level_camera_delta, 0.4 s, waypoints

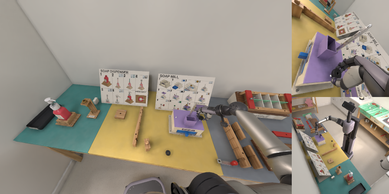R 362 550 345, 0 100 0, -67 0 74, 21, tips 13 22 104, 20 56 105, 5 56 105, -8 36 47. Base. Head -12 46. Camera 681, 0 72 70, 100 0 0

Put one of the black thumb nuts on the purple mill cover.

R500505499500500500485t501514496i499493498m500493497r500500500 B500500500
